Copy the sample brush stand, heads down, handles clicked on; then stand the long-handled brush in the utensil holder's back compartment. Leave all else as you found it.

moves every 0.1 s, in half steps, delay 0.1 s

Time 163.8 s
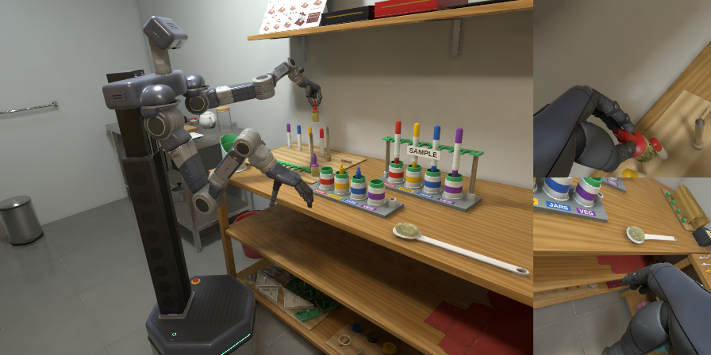C521 R507616500500600500600500492096t515488623i521606624m504606625r487607622l472604602e437620528 L556576701506598480404501473009t516466624i524444625m506441625r490458556l478458551e491542641

L494500391501518502500e496504415
L494500391501518502500i498510496
L494502391498518501500
L495500392500518500500
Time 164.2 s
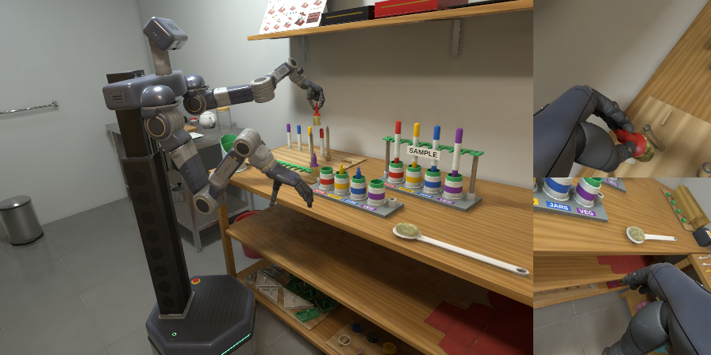C521 R507616500500600500600500492096t515488623i521606624m504606625r487607622l472604602e437620528 L554576677503598480401500486009t515466624i524444625m507441625r490457556l478458551e489543622

L495502392500518500500e478504425
L495502392500518500500e475500430
L494502391498518501500e473504435
L494500391498518501500e470506438
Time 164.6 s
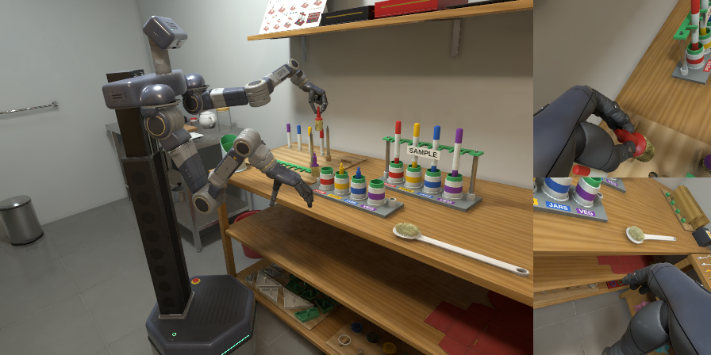C521 R506616500500600500600500492096t515488623i521606624m504606625r487607622l472604602e436620529 L553577653500598479400500500009t515466624i524444625m507441625r490457556l478458551e483544606

L495500392500518500500e466506440
L495502394500518500500e466504446
L495502392500518500500e465504450
L495500392500518500500
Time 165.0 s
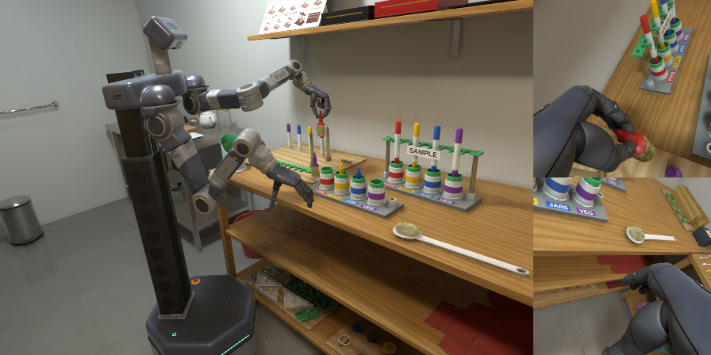C521 R506616500500600500600500492096t515488623i521606624m504606625r487607622l472604602e437620528 L552577629498598480401500513009t515466624i524444625m507441625r490457556l478458551e475545593

L493502393498518501500
L495508392498518501500e464510461
L495514394500516500500e466508465
L495526399500514500500e464516465
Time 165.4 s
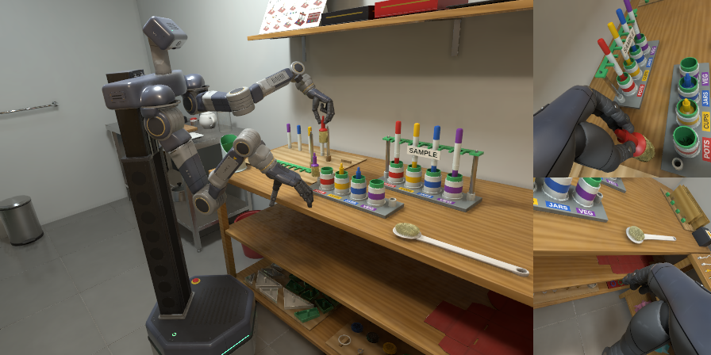C521 R506616500500600500600500492096t515488623i521606624m504606625r487607622l472604602e437620528 L551579605495598480404500526009t515466624i524444625m507441625r490457556l478458551e467547584

L493542408500512500500e470526472
L495558426498510501500e475536481
Re504502499 L496566449498506501500e481538487
L498558475e487532494
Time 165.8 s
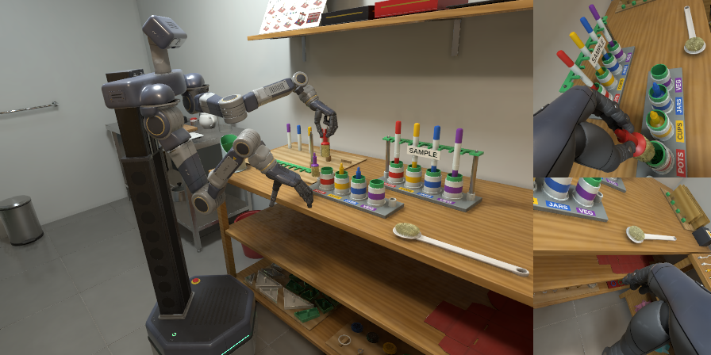C521 R507616500500600500600500492096t515488623i521606624m504606625r487607622l472604602e436619529 L550591588493598481406499533009t515466624i524444625m507441625r490457556l478458551e461554579

L498544494e496526499
L498520501499500498500e497508499
hold
hold
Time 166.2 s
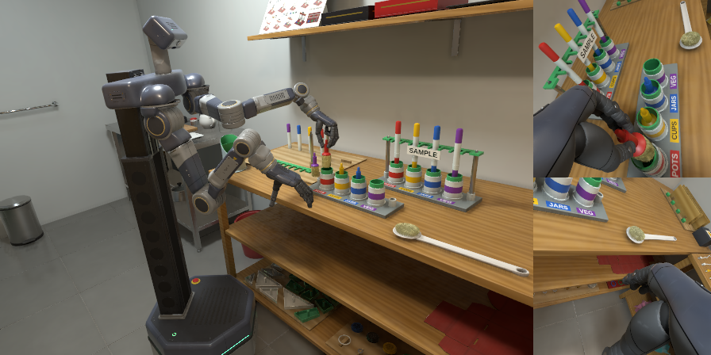C521 R506616500500600500600500492096t515488623i521606624m504606625r487607622l472604602e437620529 L550597586493598480406500534009t515466624i524444625m507441625r490457556l478458551e460557579

hold
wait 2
L498498507
hold
hold
